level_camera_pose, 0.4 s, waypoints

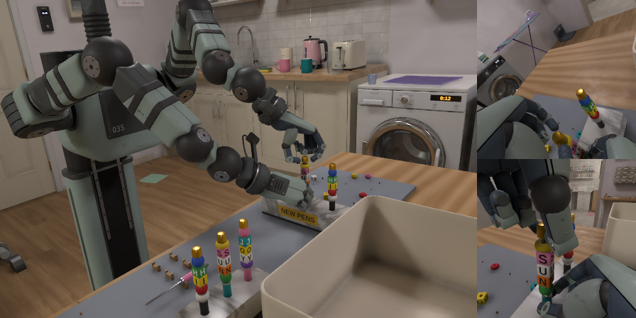R 116 344 724, 46 67 59, 79 -1 -61, 1, tips 13 29 104, 13 48 106, 5 37 55, -8 34 50. L 120 268 727, 6 97 -24, -96 -1 -28, 12, tips 14 -22 90, 14 -57 92, 5 -36 62, -8 -34 55. Base. Camera 410, -3 32 95, 100 8 0
R529586431546567559579499439001t500500500i500500500m500500500r500500500 L530567432506597476404499472012t500500500i500500500m500500500r500500500 B500500500

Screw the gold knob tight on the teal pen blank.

R529586431546567559579499439000t501510497i502490497m500501498r500501498 L530567432506597476404499472007t500496500i500505499r500500499 B500500499
